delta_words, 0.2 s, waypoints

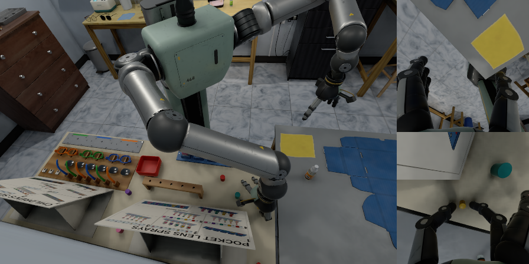R 140 777 218, -2 100 4, -27 -5 96, 24, tips 0 -22 145, 23 102 129, 0 20 146, -23 101 131. L 441 667 584, 0 100 1, -85 0 -52, 126, tips 0 76 145, 23 -74 147, 0 -74 147, -23 -74 147. Base. Camera 1557, -9 79 60, 99 12 0

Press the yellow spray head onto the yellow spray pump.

R down 1 close 1t500501500i500500500m500499500r500502498 L right 0 B500500500
